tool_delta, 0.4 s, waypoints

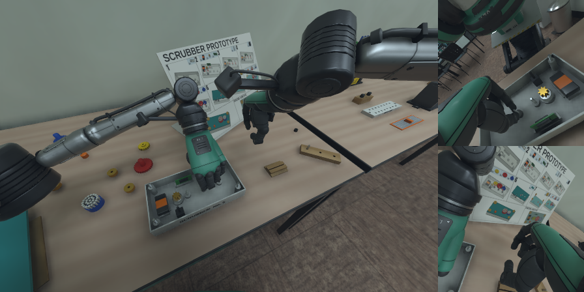R 80 243 274, 0 100 -1, -18 1 98, 11, tips 18 28 106, 18 66 108, 6 43 74, -10 40 66, -21 39 60. L -41 338 191, 2 100 -6, -40 7 92, 0, tips 15 -37 124, 16 -55 125, 7 -43 71, -10 -40 63, -22 -40 57. Base. Head 0 26. Camera 371, 0 72 69, 100 0 0

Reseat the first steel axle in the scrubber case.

R500500500500500500501t500499500i501500499m500500500r500500500l501500500 L500500504t500498500i500503499m500500500r500500500l500500500 B500500500
